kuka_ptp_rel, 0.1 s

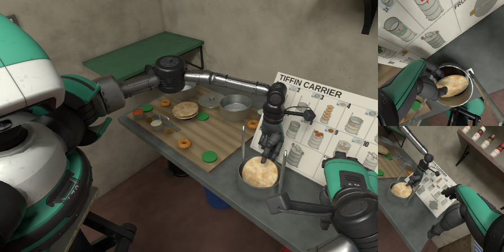R joints 84 7 -38 48 89 -75 -50, 651 38 278, 8 38 -92, 20 90 39, 96, tips 15 -12 123, 21 106 124, 4 106 125, -13 107 122, -28 104 102. L joints 98 47 -99 62 100 -84 69, 571 314 87, -38 -56 -74, -41 -61 68, 17, tips 14 -31 124, 23 -63 125, 6 -63 125, -10 -40 59, -22 -40 54. Torso joints 235. Base. Camera 483 -313 706, -19 78 -60, 98 16 -10

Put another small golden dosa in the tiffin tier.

L: PTP_REL {A1 -0.08, A2 -0.03, A3 0.01, A4 -0.23, A5 0.00, A6 0.03, A7 -0.21}
L: GRIP(17.4)
L: SET_little({little_x 0.0, little_y -0.5, little_z 2.6})
